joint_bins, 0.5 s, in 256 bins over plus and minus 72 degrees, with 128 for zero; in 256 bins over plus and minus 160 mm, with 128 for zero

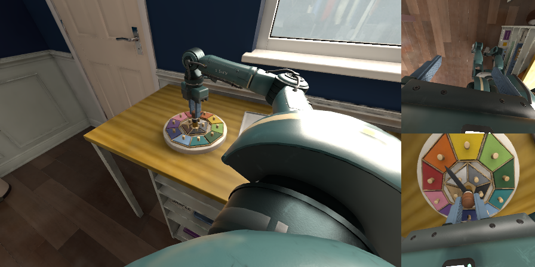R joints 69 76 -61 89 -95 99 115, 436 -484 99, 0 0 -100, -98 22 0, 26. L joints 12 139 24 100 -32 108 -154, 277 312 423, 0 0 -100, 0 -100 0, 110. Torso joints 374. Base. Head -52 40. Camera 82 -67 446, 47 -60 -64, -79 -61 0

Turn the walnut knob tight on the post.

126 128 130 128 128 128 183 0 128 128 128 128 128 128 128 255 128 128 128 128 128 128
